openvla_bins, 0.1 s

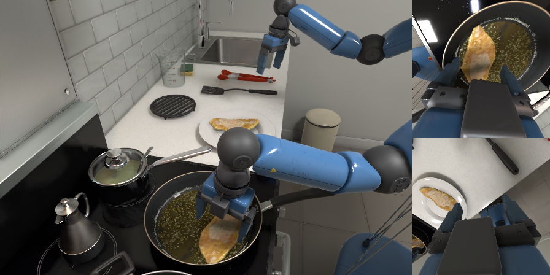R 240 -269 1098, -11 78 61, 74 -35 58, 94. L 33 191 640, -10 77 63, -86 -39 33, 94. Camera 585, -2 -82 -58

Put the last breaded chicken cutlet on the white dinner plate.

128 128 128 128 128 128 255 128 129 128 128 128 128 255
